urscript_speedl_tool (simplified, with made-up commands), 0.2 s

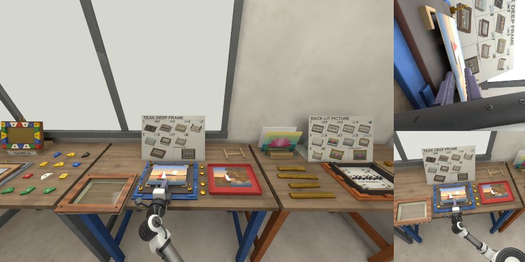R -158 589 467, 2 19 98, 0 -98 19, 20. Base. Camera 629, 0 51 86, 100 0 0

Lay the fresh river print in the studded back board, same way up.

speedl(in_tool([0.001, -0.003, 0.014, 0.66, 0.00, -0.02]), a=5)
rq_move(209)
set_base([0.000, 0.000, 0.00])
